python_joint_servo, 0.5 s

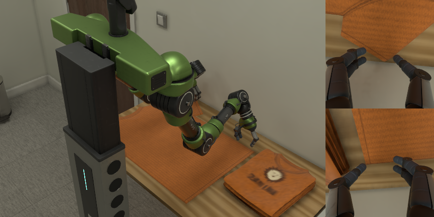R joints -10 25 78 -40 -103 -89, 622 -195 844, 5 2 -100, -1 100 1, 59, tips 0 -39 145, 12 37 146, -12 37 146. L joints -2 35 61 -39 -88 -86, 710 267 844, 17 -3 -99, -1 100 -3, 59, tips 0 39 145, 12 -37 146, -12 -37 146. Torso joints 615. Base. Camera -701 -1036 2109, 55 60 -58, 74 -67 0
right.servo_j([-0.176, 0.434, 1.354, -0.703, -1.799, -1.546])
right.gripper.move(0.059)
right.move_thumb(0.000, -0.039, 0.145)
right.move_index(0.012, 0.037, 0.146)
right.move_middle(-0.012, 0.037, 0.146)
left.servo_j([-0.030, 0.609, 1.063, -0.673, -1.540, -1.494])
left.gripper.move(0.059)
left.move_thumb(0.000, 0.039, 0.145)
left.move_index(0.012, -0.037, 0.146)
left.move_middle(-0.012, -0.037, 0.146)
torso.move(0.615)
base.move(0.000, 0.000, 0.000)

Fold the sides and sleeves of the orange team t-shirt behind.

right.servo_j([-0.173, 0.437, 1.240, -0.688, -1.712, -1.475])
right.gripper.move(0.060)
right.move_thumb(0.000, -0.040, 0.145)
right.move_index(0.012, 0.038, 0.146)
right.move_middle(-0.012, 0.038, 0.146)
left.servo_j([-0.028, 0.699, 0.798, -0.680, -1.401, -1.386])
left.move_index(0.012, -0.038, 0.146)
left.move_middle(-0.012, -0.038, 0.146)
